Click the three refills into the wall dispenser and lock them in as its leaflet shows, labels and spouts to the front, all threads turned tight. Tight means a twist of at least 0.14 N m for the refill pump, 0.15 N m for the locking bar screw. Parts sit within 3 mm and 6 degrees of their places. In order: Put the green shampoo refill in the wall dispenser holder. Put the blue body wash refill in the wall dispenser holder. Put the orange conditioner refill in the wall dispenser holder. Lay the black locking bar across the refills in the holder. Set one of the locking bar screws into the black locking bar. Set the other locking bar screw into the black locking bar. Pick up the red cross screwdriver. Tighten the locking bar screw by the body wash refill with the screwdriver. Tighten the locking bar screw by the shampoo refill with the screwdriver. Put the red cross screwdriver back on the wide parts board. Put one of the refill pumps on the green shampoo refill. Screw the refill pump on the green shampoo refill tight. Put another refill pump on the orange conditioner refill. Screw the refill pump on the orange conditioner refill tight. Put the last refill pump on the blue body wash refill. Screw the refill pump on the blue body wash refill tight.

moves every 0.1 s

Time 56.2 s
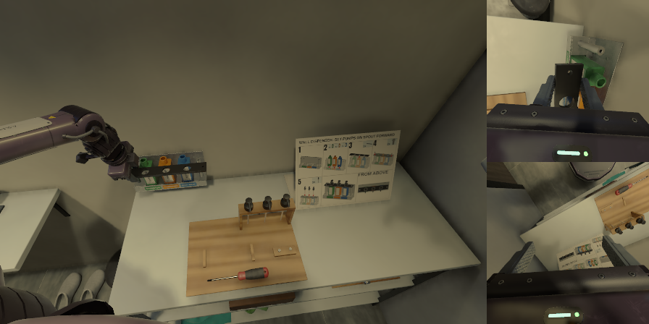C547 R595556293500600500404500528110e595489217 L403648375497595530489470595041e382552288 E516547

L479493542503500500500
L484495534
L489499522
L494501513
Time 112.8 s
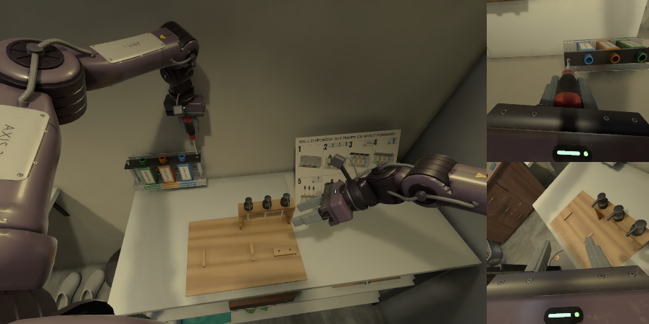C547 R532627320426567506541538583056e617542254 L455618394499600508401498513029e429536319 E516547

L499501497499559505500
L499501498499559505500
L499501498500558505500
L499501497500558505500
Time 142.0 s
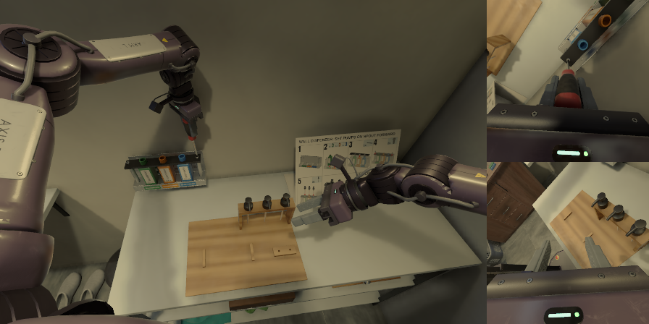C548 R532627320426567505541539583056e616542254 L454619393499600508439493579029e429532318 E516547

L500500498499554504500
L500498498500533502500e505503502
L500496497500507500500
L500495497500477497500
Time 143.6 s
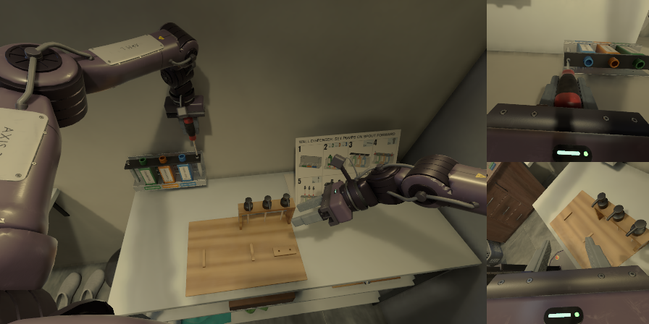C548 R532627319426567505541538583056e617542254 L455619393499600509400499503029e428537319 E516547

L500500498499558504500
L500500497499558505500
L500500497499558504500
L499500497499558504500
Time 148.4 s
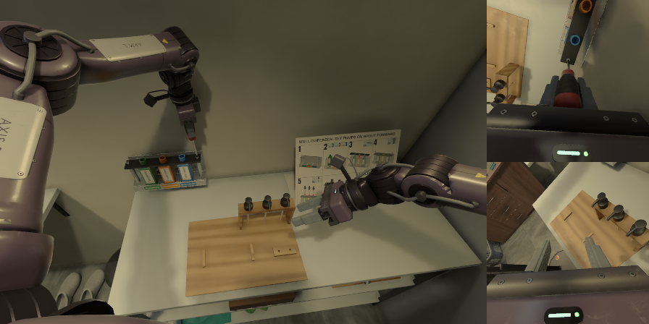C548 R532627319426567505541539583056e616542254 L454619393499600508477492597029e429532318 E516547

L500495497500508500500
L500495498500477497500
L501496497500453496500
L501499497500444496500
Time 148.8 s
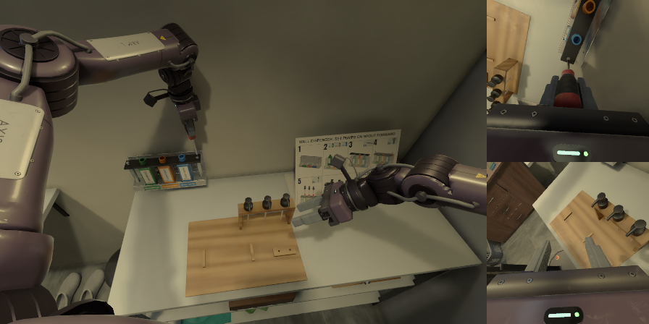C548 R532627319426567505541538583056e616542254 L455618393500600508452493587029e428533318 E516547

L501499498501443496500e506510504
L500500499501442496500
L500499498501442495500e505507503
L500499498500442495500
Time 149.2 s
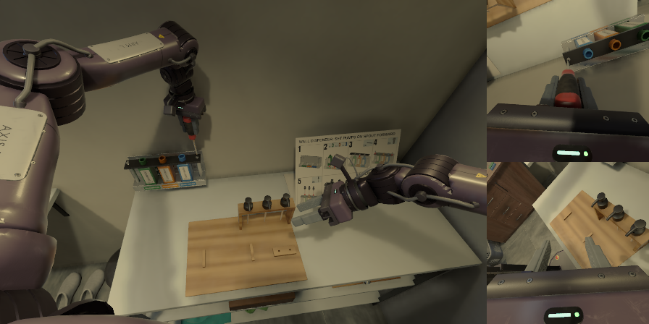C548 R532627319426567505541539583056e616542254 L455618393499600508402498518029e428537319 E516547

L500499498501446496500e508506503
L501502497501467498500
L500503498500493499500
L500502497500523501500
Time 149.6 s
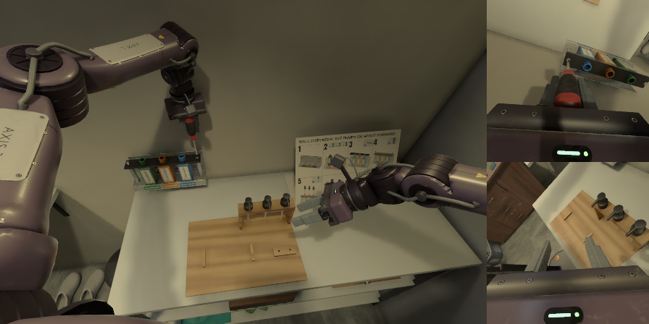C548 R532626319426567505541538583056e616542254 L455619393499600508405501469029e428538319 E516547

L500501497500547503500
L500500497499556504500
L500500497499558505500
L500500497499558505500
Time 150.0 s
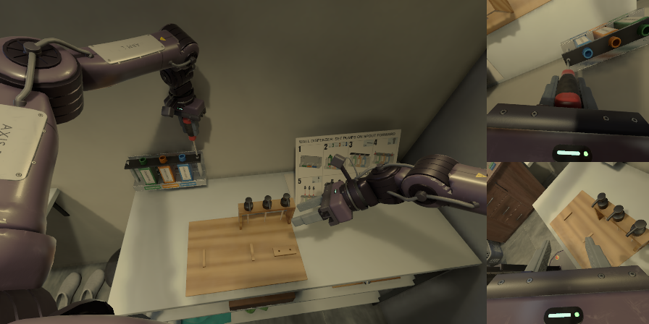C548 R532626320426567505541538583056e617542254 L455619393499600508411495546029e428535319 E516547

L500500498499558504500e509492500
L499500498499558504500
L500499497499554504500e507498501
L500497497500533502500
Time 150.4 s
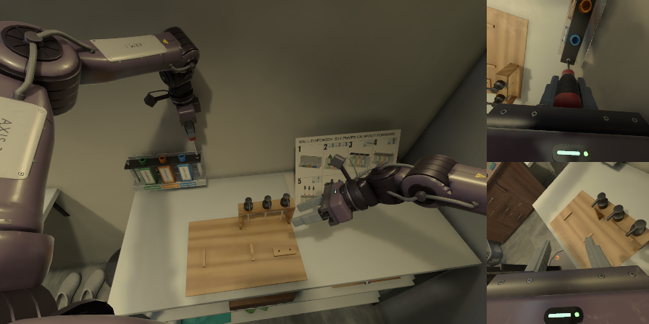C548 R532627319426567505541539583056e616542254 L454619393499600508477492597029e429532318 E516547

L500495498500507500500
L501495498500477498500
L502496497500454496500
L500499497501444495500
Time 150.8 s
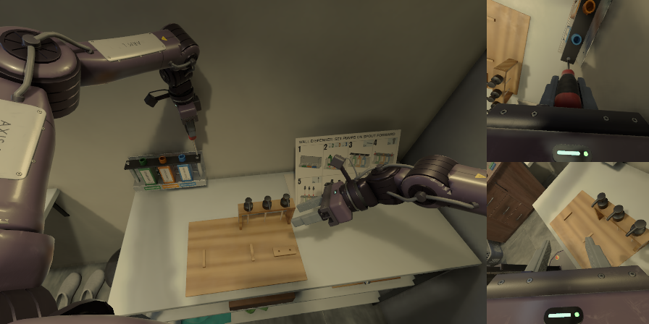C548 R532627319426567505541539583056e616542254 L455618393499600508452493587029e428534318 E516547

L500500498501442496500
L500500498500442496500
L501499498500442495500e509505503
L500499498501442495500e508499502
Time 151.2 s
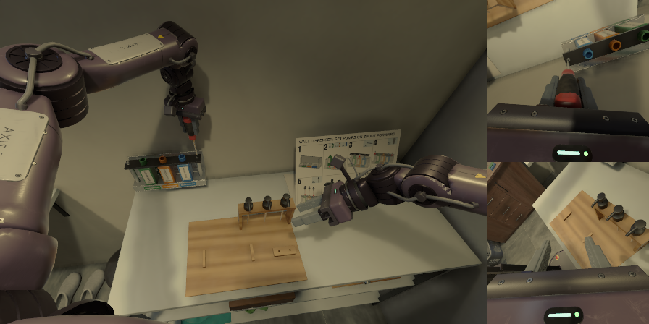C548 R532627319426567505541539583056e617542254 L455619393499600508402498517029e428537319 E516547

L501498498501447496500
L500501498501467497500
L499504498
hold
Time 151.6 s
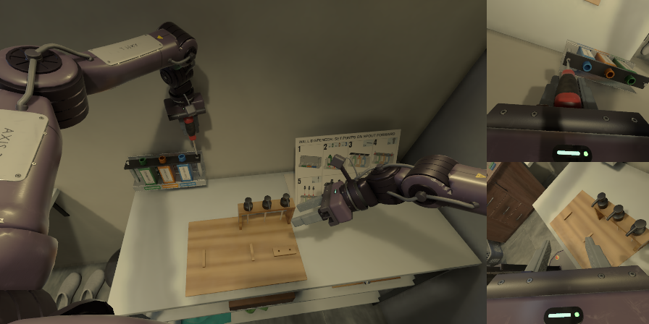C548 R532627319426567505541538583056e616542254 L455619393499600508406502466029e428539319 E516547

L501501498500500500500
hold
hold
L500501498500525502500e507496501
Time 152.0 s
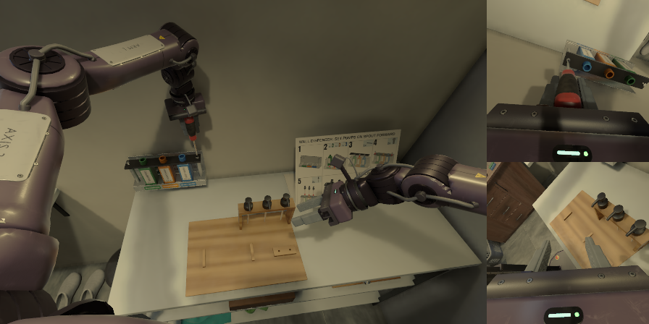C548 R532627320426567505541538583056e616542254 L455619394498600508406501466029e428539320 E516547

L500501497499550503500
L499500497499558504500
L500500497500558504500
L500500497500558504500e508490500
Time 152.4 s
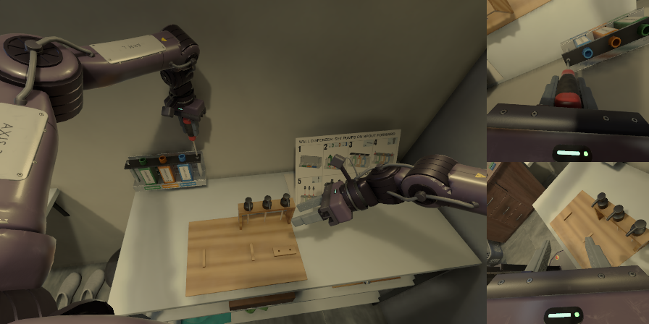C548 R532627320426567505541539583056e616542254 L455619393499600508411495545029e428535319 E516547

L500500498499558504500e509493500
L500500498499558504500e508500502
L500499498499554504500
L500497497500533502500e505501502
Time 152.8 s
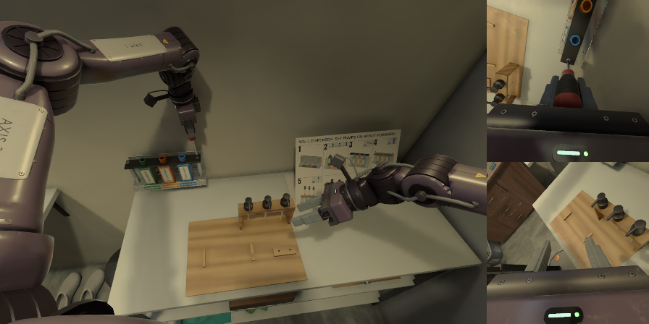C548 R532627320426567505541539583056e616542254 L454619393499600508476492597029e430531318 E516547

L501495497500509501500
L501495497501479498500
L502495496501455496500
L501497497501444495500
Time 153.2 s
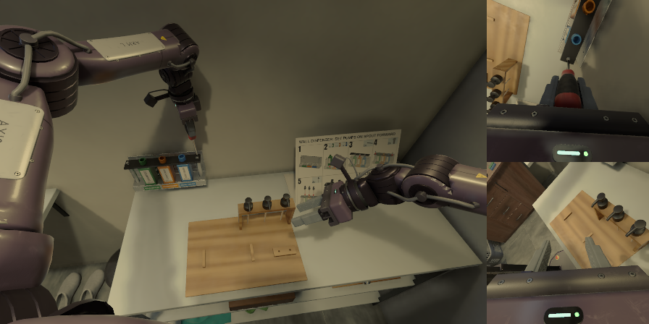C548 R532627319426567505541539583056e616542254 L455618393499600508452493587029e428533318 E516547

L500499498500442495500
L500501499500442495500e507510504
L500501499500443496500
L501499499501443496500e508502502
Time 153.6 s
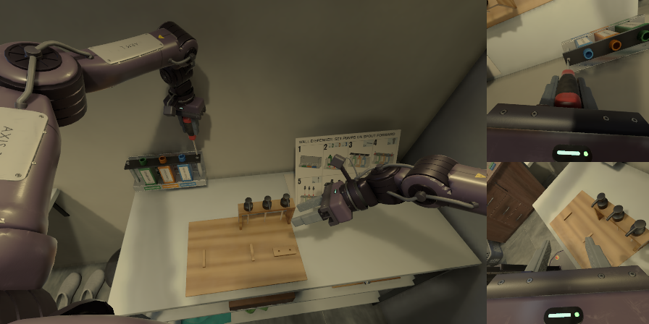C548 R532627319426567505541539583056e616542254 L455619393499600508402498518029e428538319 E516547

L501499497501446496500
L500499497501467497500
L499503497500493499500
L500503498500523502500
